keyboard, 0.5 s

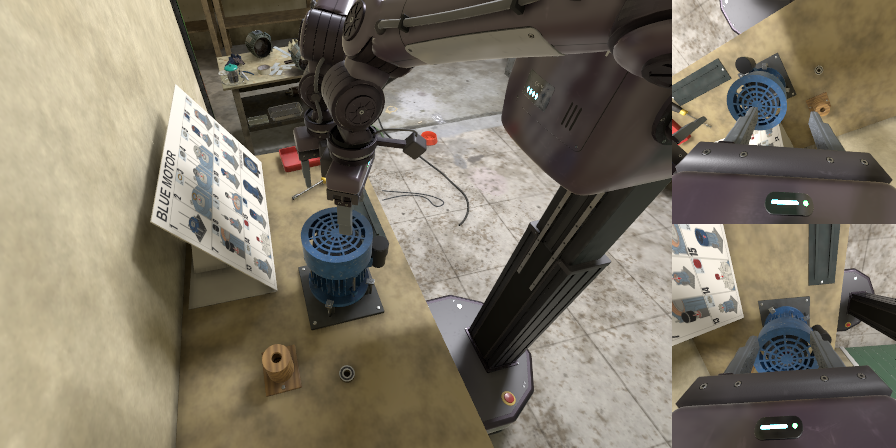R -35 500 575, 0 100 -1, 97 0 24, 70. L 15 430 408, 0 100 1, -29 1 -96, 70. Base. Camera 821, -2 75 66, 100 3 0

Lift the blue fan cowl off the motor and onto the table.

L> a2 f25 s5 q43
